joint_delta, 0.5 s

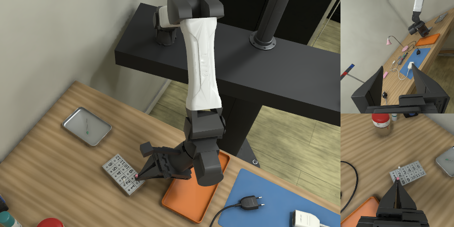R joints 27 45 87 42 129 -98, 528 -222 848, 35 -53 -77, -84 -55 -1, 1. L joints -56 9 136 79 8 7, 287 332 1020, 77 -64 -9, -55 -57 -62, 75. Camera 842 -110 1624, -55 -10 -83, -28 96 7

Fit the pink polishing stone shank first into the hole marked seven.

R500507507484500500499
